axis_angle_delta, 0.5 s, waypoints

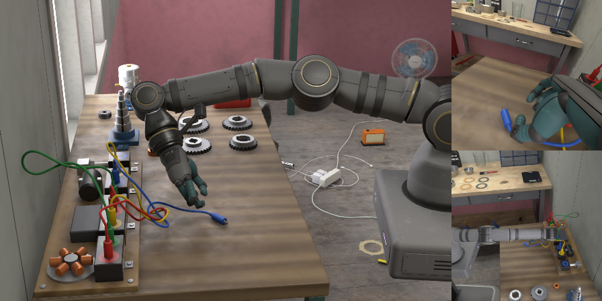R 508 122 44, -54 -2 -84, -3 100 0, 15, tips 14 20 91, 14 59 91, 5 36 62. Camera 371 1163 645, 9 -90 -43, -100 -9 0

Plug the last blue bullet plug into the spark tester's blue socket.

position: -2.0 -0.4 -2.6; rotation: 0.01 0.01 -1.00 35.4; thumb: 0.0 0.0 0.0; index: 0.0 0.0 0.0; middle: 0.0 0.0 0.0
